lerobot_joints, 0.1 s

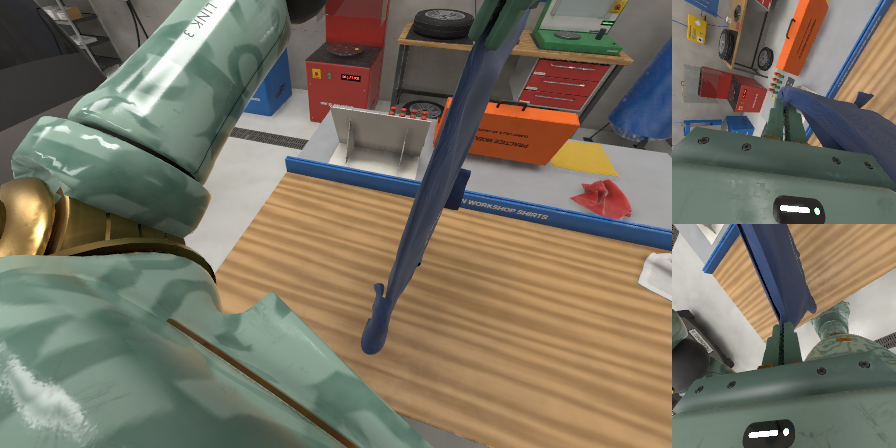R joints 134 -4 -82 75 -94 108 51, 327 131 1560, 22 23 -95, 2 -97 -23, 3. L joints 117 20 -106 56 -131 75 -39, 714 236 1520, 79 22 -57, -46 -40 -79, 4. Torso joints 575. Base. Head 43 49. Camera 73 54 1610, 48 45 -75, 68 -73 0
{"right_j1.pos": 134.5, "right_j2.pos": -4.0, "right_j3.pos": -82.3, "right_j4.pos": 74.9, "right_j5.pos": -94.4, "right_j6.pos": 108.0, "right_j7.pos": 51.2, "right_grip.pos": 3, "left_j1.pos": 117.2, "left_j2.pos": 20.5, "left_j3.pos": -106.2, "left_j4.pos": 55.8, "left_j5.pos": -130.6, "left_j6.pos": 74.8, "left_j7.pos": -39.5, "left_grip.pos": 4, "t1.pos": 574.6, "forward.pos": 0.0, "left.pos": 0.0, "turn_left.pos": 0.0, "pan.pos": 43.0, "tilt.pos": 48.7}

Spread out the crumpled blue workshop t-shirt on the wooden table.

{"right_j1.pos": 134.4, "right_j2.pos": -3.7, "right_j3.pos": -82.2, "right_j4.pos": 75.1, "right_j5.pos": -94.3, "right_j6.pos": 108.0, "right_j7.pos": 51.2, "right_grip.pos": 0, "left_j1.pos": 117.1, "left_j2.pos": 20.3, "left_j3.pos": -106.3, "left_j4.pos": 55.6, "left_j5.pos": -130.8, "left_j6.pos": 74.8, "left_j7.pos": -39.3, "left_grip.pos": 2, "t1.pos": 574.6, "forward.pos": -11.1, "left.pos": 24.4, "turn_left.pos": 0.0, "pan.pos": 42.9, "tilt.pos": 48.7}
